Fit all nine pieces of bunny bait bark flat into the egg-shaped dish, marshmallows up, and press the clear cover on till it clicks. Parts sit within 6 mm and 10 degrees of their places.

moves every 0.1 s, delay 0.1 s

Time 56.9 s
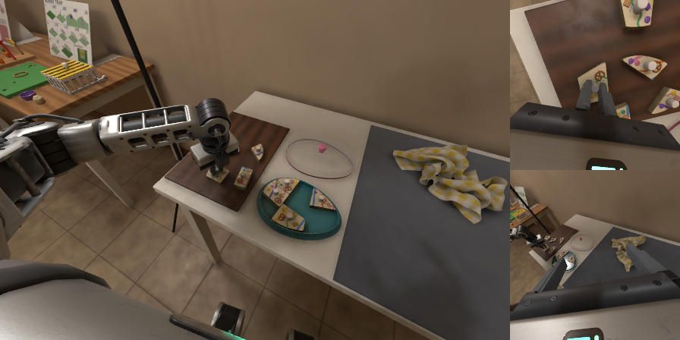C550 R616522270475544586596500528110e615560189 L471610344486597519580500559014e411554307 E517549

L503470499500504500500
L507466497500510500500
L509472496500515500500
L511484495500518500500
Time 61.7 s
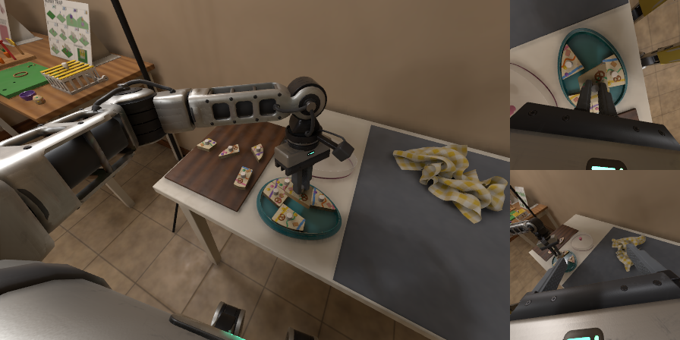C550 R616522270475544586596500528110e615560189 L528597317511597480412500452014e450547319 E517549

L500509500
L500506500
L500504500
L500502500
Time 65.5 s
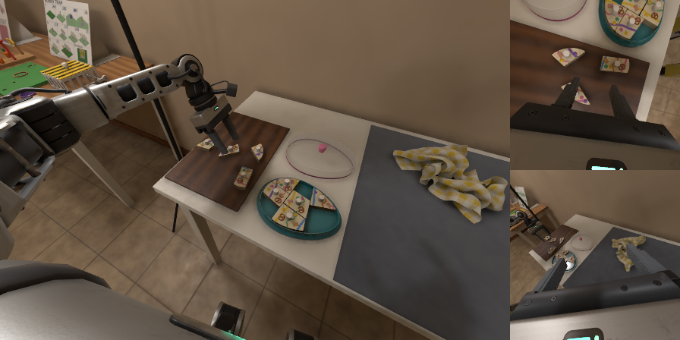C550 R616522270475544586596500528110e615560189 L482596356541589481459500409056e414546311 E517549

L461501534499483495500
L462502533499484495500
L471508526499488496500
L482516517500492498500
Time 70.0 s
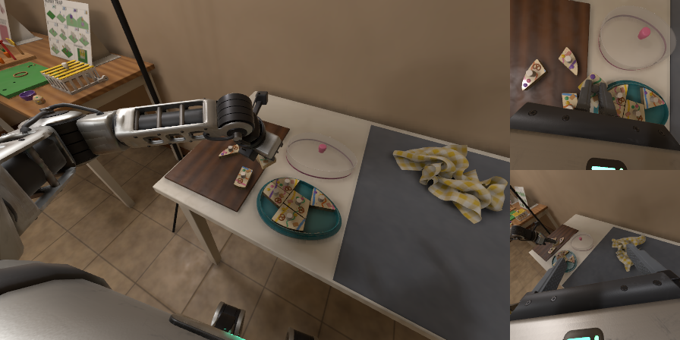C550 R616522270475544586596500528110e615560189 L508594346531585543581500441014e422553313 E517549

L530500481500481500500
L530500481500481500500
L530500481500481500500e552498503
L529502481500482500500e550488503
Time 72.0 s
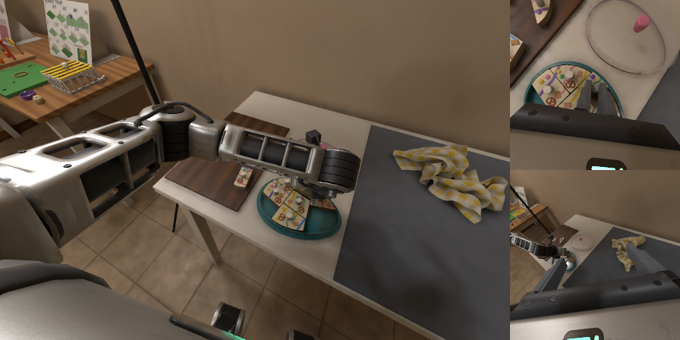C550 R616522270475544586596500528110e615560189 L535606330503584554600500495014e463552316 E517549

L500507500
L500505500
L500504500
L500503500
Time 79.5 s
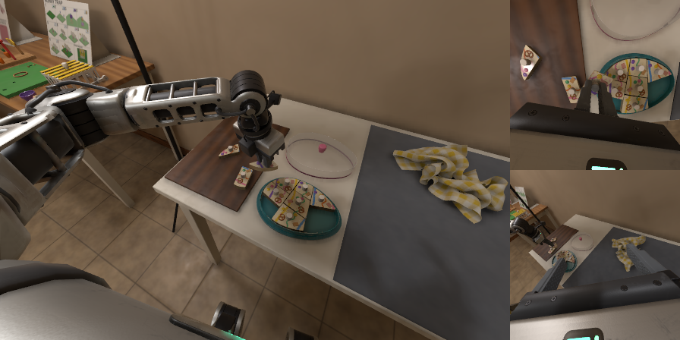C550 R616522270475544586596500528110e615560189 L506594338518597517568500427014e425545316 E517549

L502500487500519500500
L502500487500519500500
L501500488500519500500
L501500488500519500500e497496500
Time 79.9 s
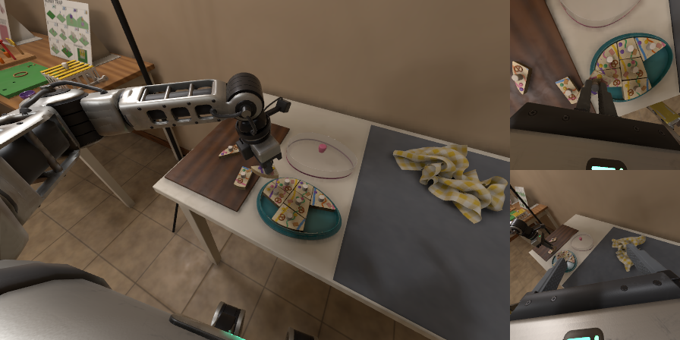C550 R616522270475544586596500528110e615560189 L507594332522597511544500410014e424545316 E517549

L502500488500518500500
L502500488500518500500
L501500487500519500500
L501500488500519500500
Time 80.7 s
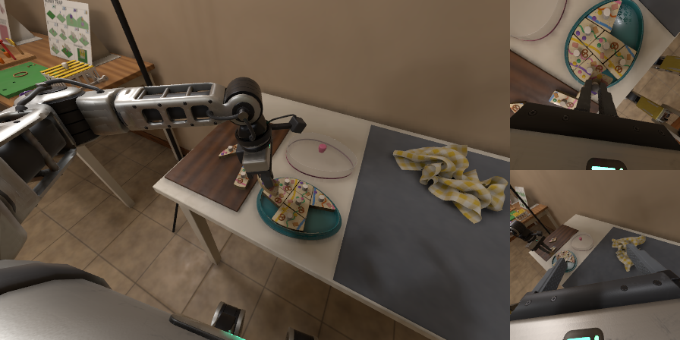C550 R616522270475544586596500528110e615560189 L508595322525597498491500400014e423544316 E517549

L501502488500518500500
L501509490500515500500
L501515492500511500500
L501515496500506500500
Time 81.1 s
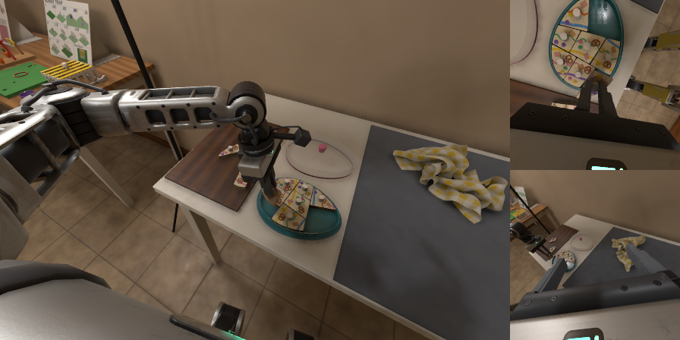C550 R616522270475544586596500528110e615560189 L509595317523597491464500407014e425545316 E517549

L500511499
L500507500
L500504501
L500503501
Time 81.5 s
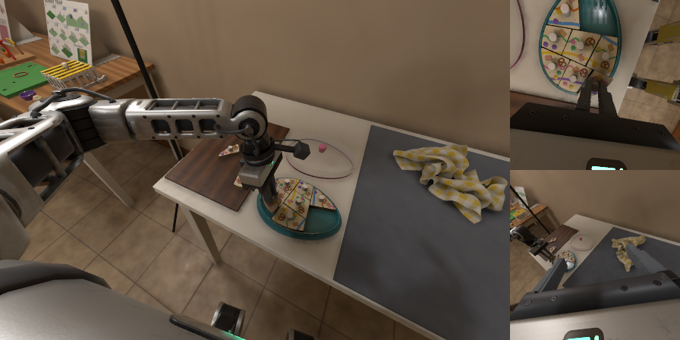C550 R616522270475544586596500528110e615560189 L509601315522597489457500410014e425547316 E517549

L500502500
hold
hold
L499506500
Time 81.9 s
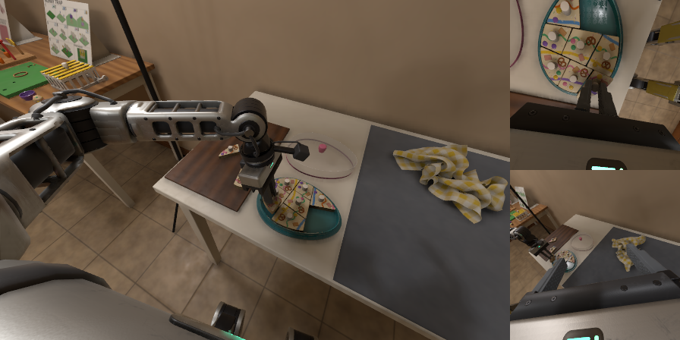C550 R616522270475544586596500528110e615560189 L509602315522597489457500410014e425548316 E517549

L498512500
L498514501
L499513501
L499510500
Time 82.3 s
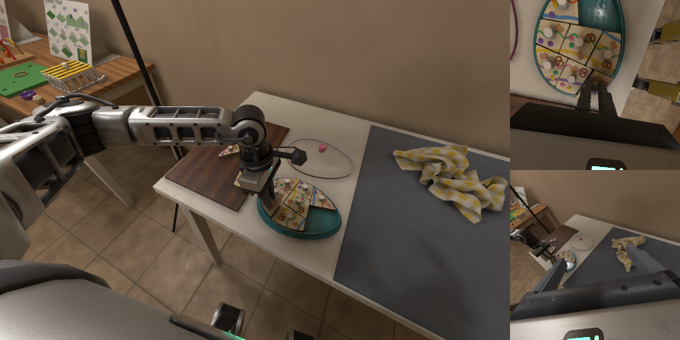C550 R616522270475544586596500528110e615560189 L509606315522597489457500410014e425550315 E517549

L500507500
L500506500
L500505500
hold
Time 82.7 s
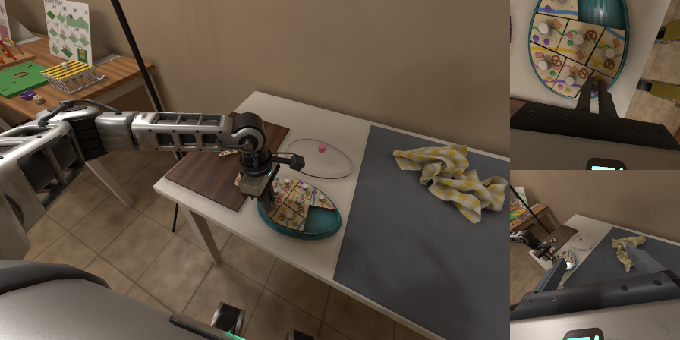C550 R616522270475544586596500528110e615560189 L509610315523597489457500410014e425551314 E517549

L500501500500501500515
L500501500500501500513
L500501500500500500500
L500500500
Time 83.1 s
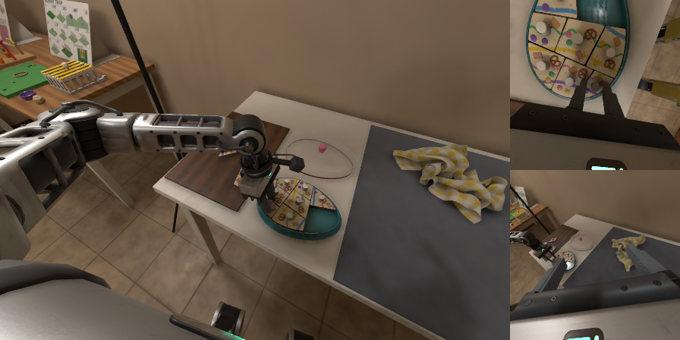C550 R616522270475544586596500528110e615560189 L509611315522597489456500410026e425552314 E517549

L500498500
L500489500
L499479501
L494471508500500498500
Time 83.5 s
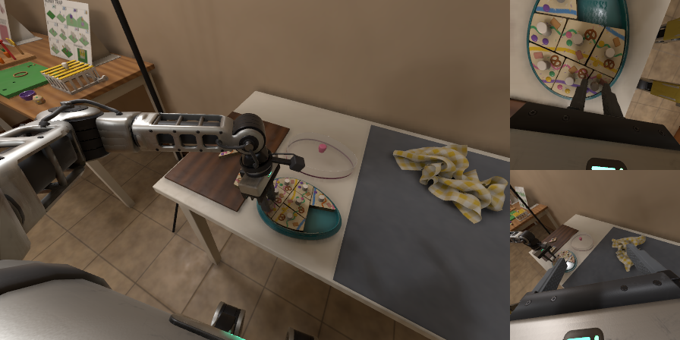C550 R616522270475544586596500528110e615560189 L509610315522597489456500410027e425551315 E517549

L488468517499500497529
L481477526497500495500
L475490534496500494500
L472498537496500493500
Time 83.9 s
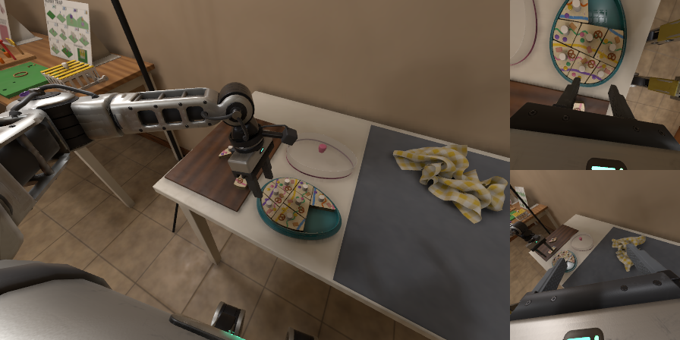C550 R616522270475544586596500528110e615560189 L504597322527595488456501410056e419545314 E517549

L474502536497500493500
L481509528498499495500
L488516518499499497500
L494516508
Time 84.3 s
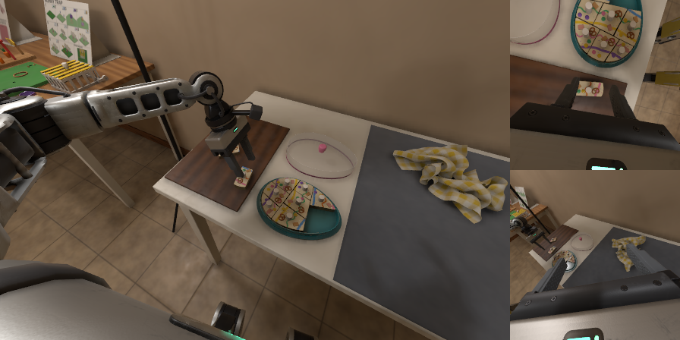C550 R616522270475544586596500528110e615560189 L493598337536592483457500410056e411545310 E517549

L498511502500500500500
L500507499
L501505500
L500503500
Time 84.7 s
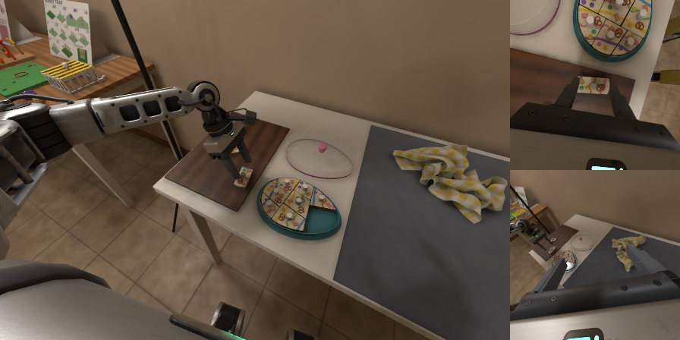C550 R616522270475544586596500528110e615560189 L492603339537591482457500410056e411548309 E517549

L500502500
hold
hold
hold
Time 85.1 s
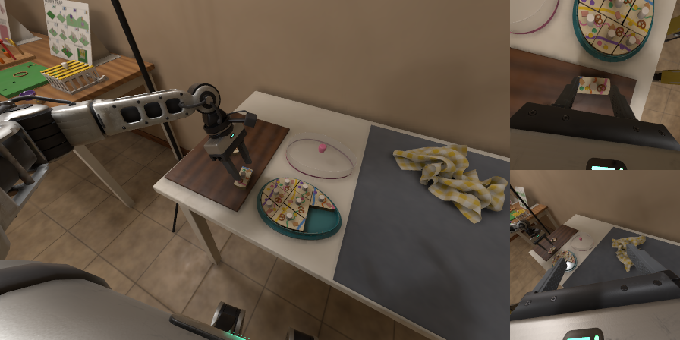C550 R616522270475544586596500528110e615560189 L492604339537591483457500410056e411548309 E517549

L500505500500500500476
L500511500
L500512500
L500509500
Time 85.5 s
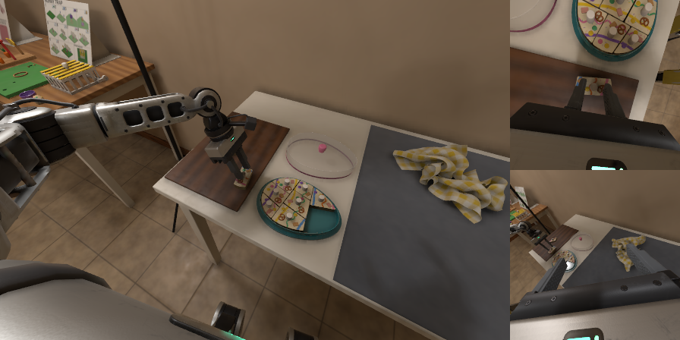C550 R616522270475544586596500528110e615560189 L492607339537591482457500410032e411549309 E517549

L500506501
L500504501
L500502500
hold
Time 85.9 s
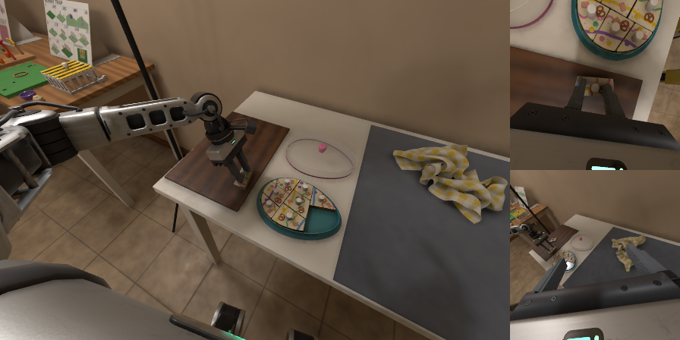C550 R616522270475544586596500528110e615560189 L492610339537591483457500410032e412550309 E517549

L500500500500500500478
Le501496502
hold
L500500500
L500498500
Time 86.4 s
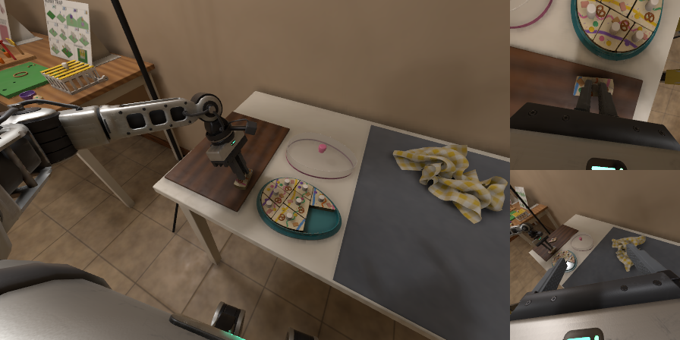C550 R616522270475544586596500528110e615560189 L492610339537591483457500410014e412549309 E517549

L500487500500500500495
L501475499500499500500
L507467496500494500500
L513466493500488500500
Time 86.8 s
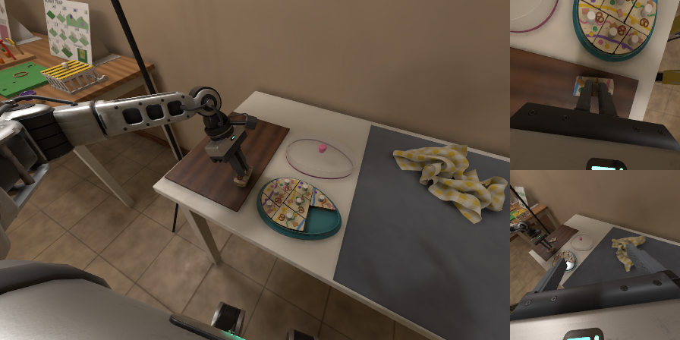C550 R616522270475544586596500528110e615560189 L492604339537591483458500409014e411547310 E517549

L518477490499484500500
L521490489499482500500
L521497488500481500500
L521499488500481500500
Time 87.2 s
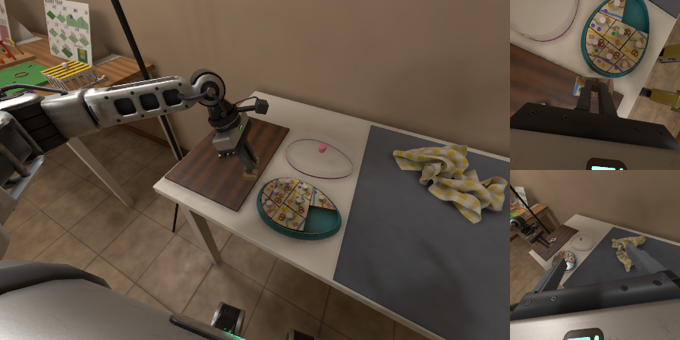C550 R616522270475544586596500528110e615560189 L499594335540591491479500402014e412544311 E517549

L521500488500481500500
L521500488500481499500
L520500488500480499500
L521500488500480500500
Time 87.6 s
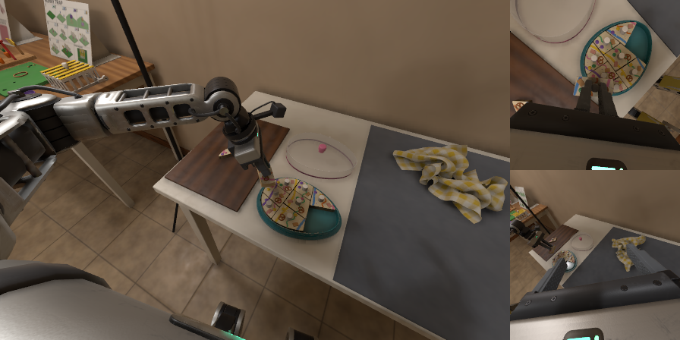C550 R616522270475544586596500528110e615560189 L507594330541591502504500400014e416545312 E517549

L521500489500481500500
L521500489500481500500
L520500488500480500500
L520500488500480500500
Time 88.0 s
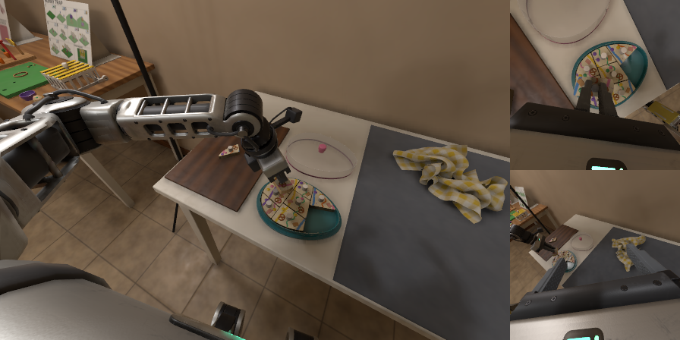C550 R616522270475544586596500528110e615560189 L518594325538591515536500407014e424548315 E517549

L520500488500481500500
L520500488500481500500
L520500488500480500500e535504503
L520500488500480500500
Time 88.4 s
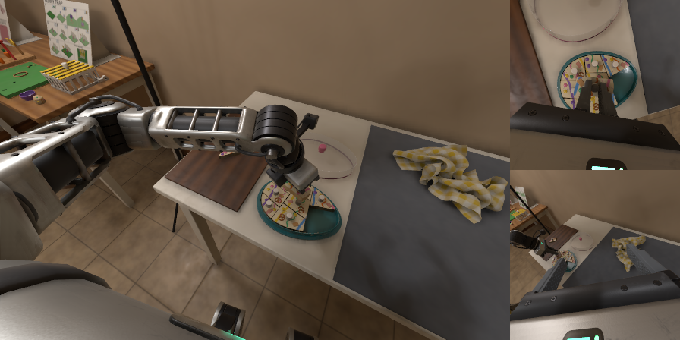C550 R616522270475544586596500528110e615560189 L526594320532591526562500421014e438552317 E517549

L521499489500481500500
L520500488499481500500
L520501488500481500500
L520502489500481500500
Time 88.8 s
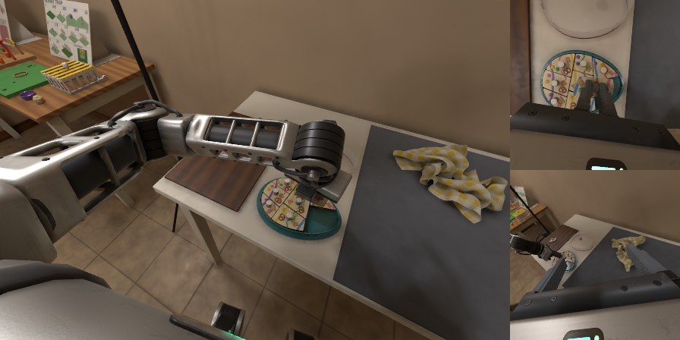C550 R616522270475544586596500528110e615560189 L535594314523591533582500443014e454553317 E517549

L517508490500485500500
L512515492500489500500e520502494
L506515496500494499500e510498498
L502510499e502496501
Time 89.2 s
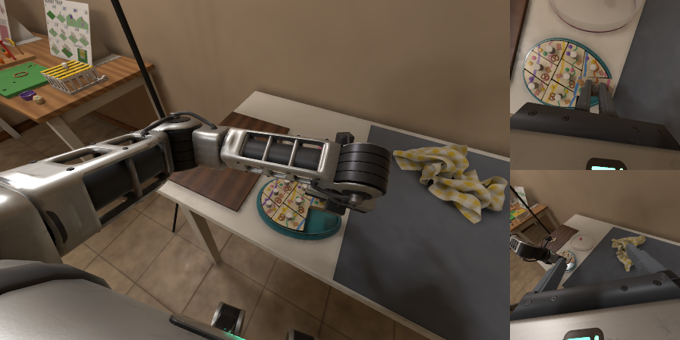C550 R616522270475544586596500528110e615560189 L543598310514591538593500464014e467556313 E517549

L500507500500500500500
L500504500
L500503500
hold
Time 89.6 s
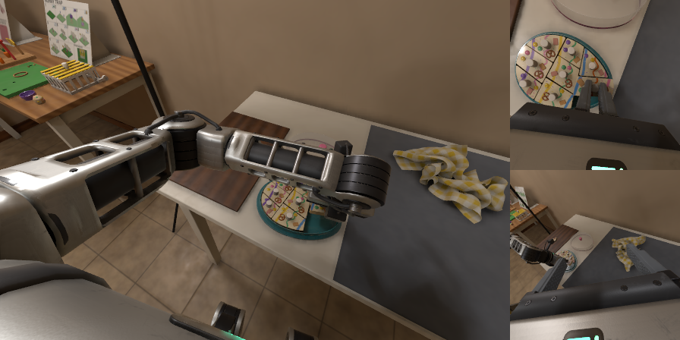C550 R616522270475544586596500528110e615560189 L543601310514591538594500465014e468555313 E517549

L499501500
hold
L500500500
hold
L500501500
L500506500
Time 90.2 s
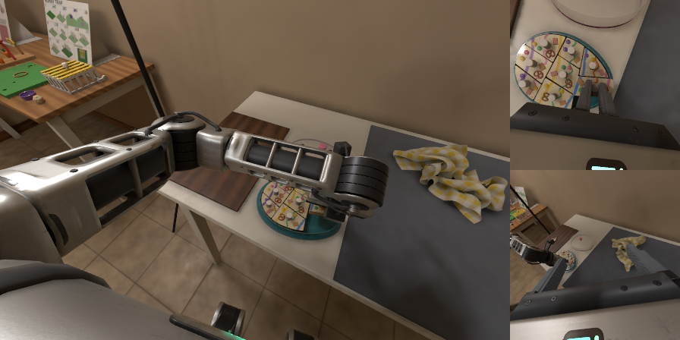C550 R616522270475544586596500528110e615560189 L543602310514591538594500465014e467555313 E517549

L500512499500499500500
L500514499
L501512499
L500509501
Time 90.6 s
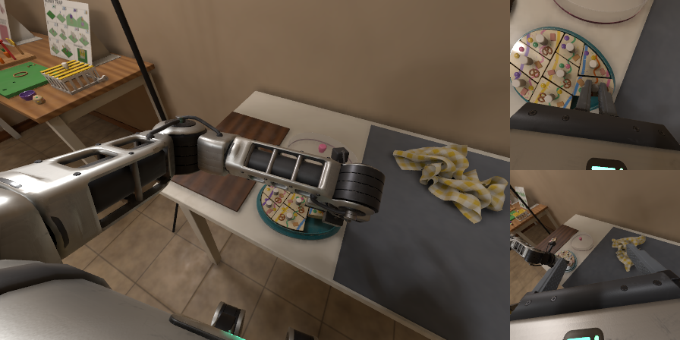C550 R616522270475544586596500528110e615560189 L543606310514591538594500466014e467557313 E517549

L500507501
L500505500
L500504500
L500503500
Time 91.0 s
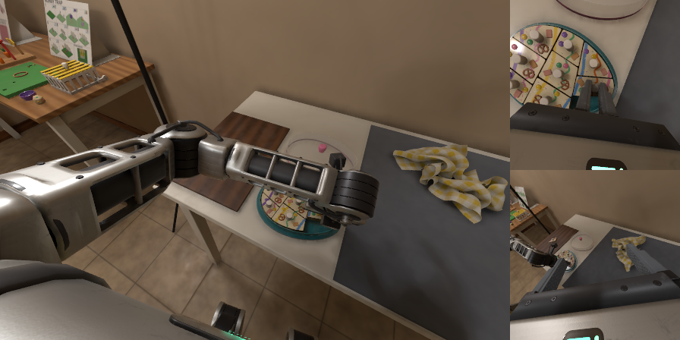C550 R616522270475544586596500528110e615560189 L543609310514591538594500466014e467558312 E517549

L500502500500500500515
L500501500500500500513
hold
hold
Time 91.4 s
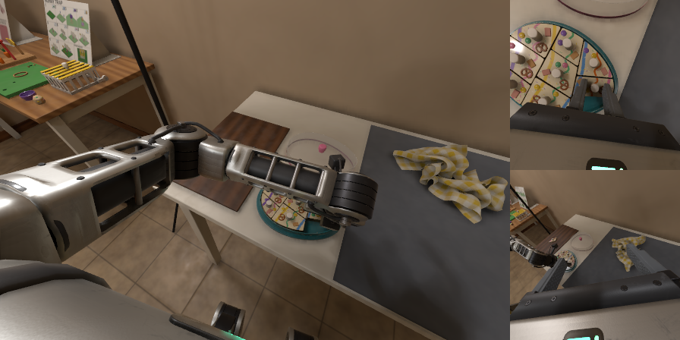C550 R616522270475544586596500528110e615560189 L543610310514591538594500466028e467559312 E517549

L500498500
L500488501
L498476503500499500529
L489470509499494500500
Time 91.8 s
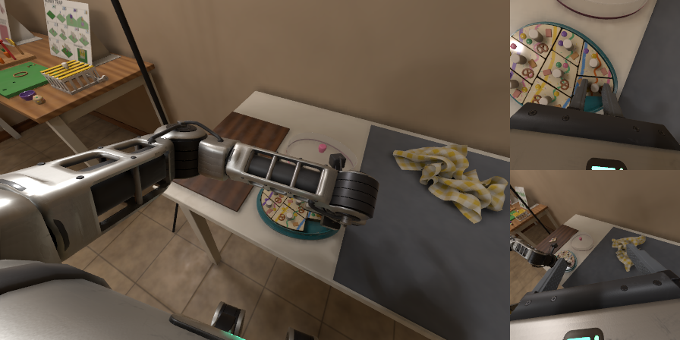C550 R616522270475544586596500528110e615560189 L543608310514591538594500466027e467558312 E517549

L480470518499488501500
L473481525498484501500
L470494528498482500500
L468500528498481500500
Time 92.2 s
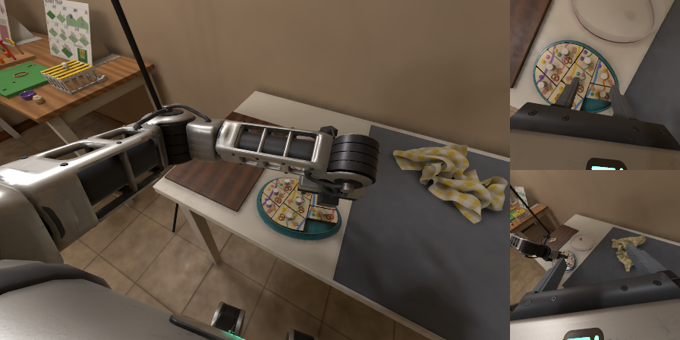C550 R616522270475544586596500528110e615560189 L536597317507592538598500481056e462553316 E517549

L468501528497482501500e476493506
L468500528497482501500e477487507
L468500529498481500500e477489505
L468500529498481500500e478496502
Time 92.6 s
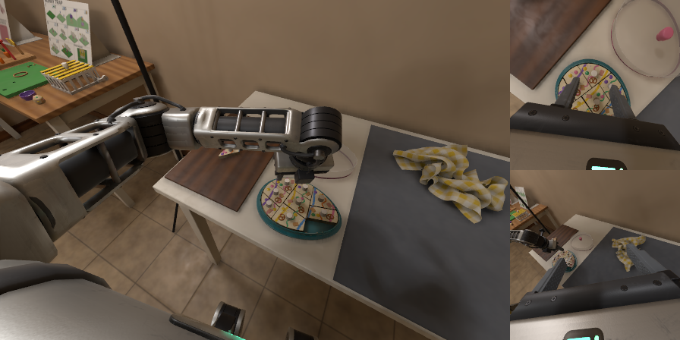C550 R616522270475544586596500528110e615560189 L521597329497594535600500509056e452551318 E517549

L468500528498482499500
L468500528498482499500
L468500528498481500500
L469501528498481500500
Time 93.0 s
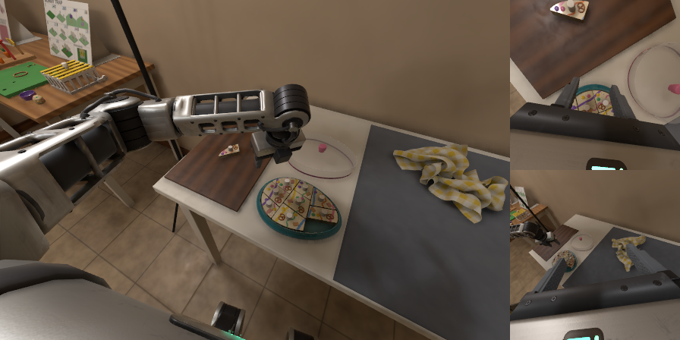C550 R616522270475544586596500528110e615560189 L509597340490595531594499533056e442549318 E517549

L469500529498482499500
L468500528498482499500
L468500528499482499500
L469500529499482498500
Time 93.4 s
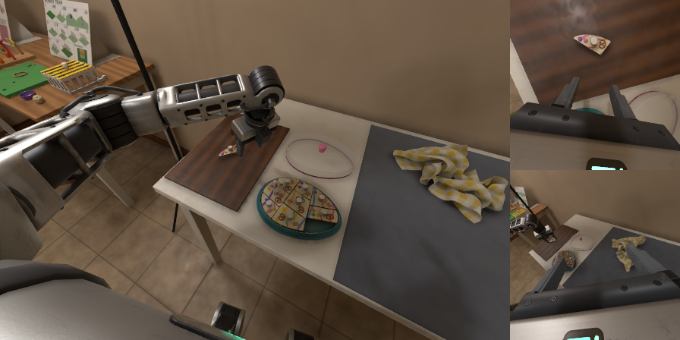C550 R616522270475544586596500528110e615560189 L493597354482596522579500561056e435548318 E517549

L470501528499482498500
L476509521499486499500
L484516515500490499500
L491515508500495500500
